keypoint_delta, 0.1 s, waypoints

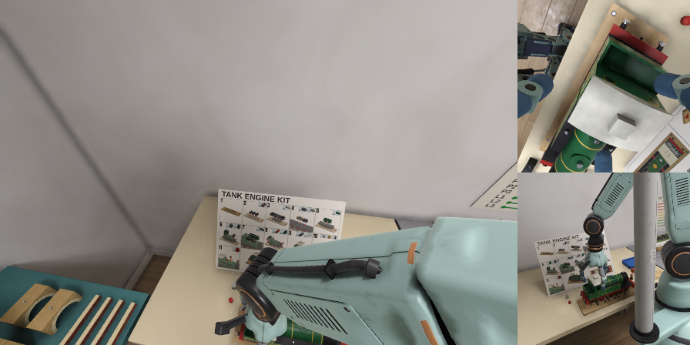R 17 566 123, 1 100 0, 18 -1 98, 96, tips 0 -56 146, 49 28 147, -48 28 146. Base. Camera 716, 0 63 78, 100 0 0

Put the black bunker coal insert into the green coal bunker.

R539469508t500500500i501500500m500500500 B499500500
